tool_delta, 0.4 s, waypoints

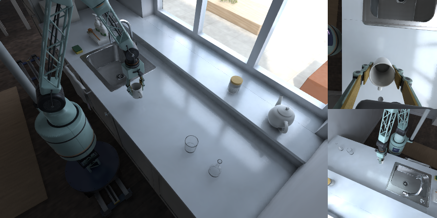R -195 1036 982, -1 100 2, 81 -1 59, 75. Base. Camera 2045, 0 79 61, 100 0 0

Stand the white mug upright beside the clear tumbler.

R349520496500497497487 B500500500
